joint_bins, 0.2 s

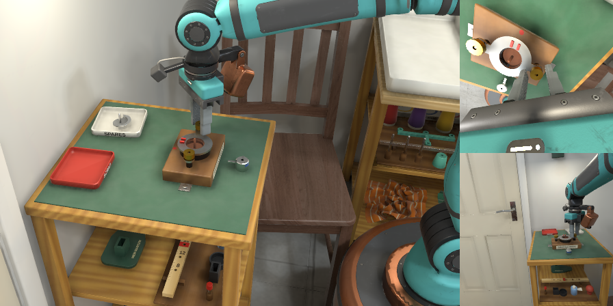R joints 3 2 104 0 75 145, 666 -37 906, 0 0 -100, 52 -85 0, 33. Camera 592 865 1523, 1 -79 -61, -100 -4 3

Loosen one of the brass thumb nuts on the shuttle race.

128 128 128 128 128 79 10
